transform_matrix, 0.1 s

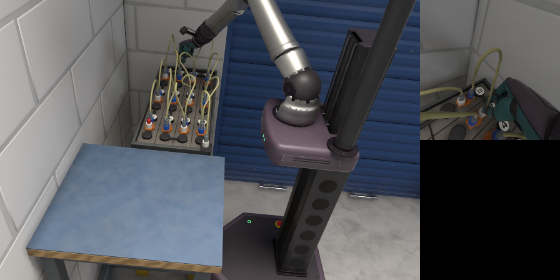R 483 -518 82, 25 14 -96, 51 -86 0, 0, tips 15 39 125, 16 56 127, 6 44 70, -10 41 62, -21 39 56. Base. Camera 344 962 792, -2 -79 -61, -100 -5 9
matrix: 0.826 0.505 0.250 0.483 0.485 -0.863 0.143 -0.518 0.288 0.003 -0.958 0.082; gripper: 0.000; thumb: 0.015 0.039 0.125; index: 0.016 0.056 0.127; middle: 0.006 0.044 0.070; ring: -0.010 0.041 0.062; little: -0.021 0.039 0.056
base: 0.000 0.000 0.000

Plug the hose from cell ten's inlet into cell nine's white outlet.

matrix: 0.826 0.505 0.249 0.483 0.485 -0.863 0.143 -0.517 0.288 0.003 -0.958 0.074; thumb: 0.016 0.049 0.122; index: 0.018 0.044 0.123; little: -0.021 0.040 0.056
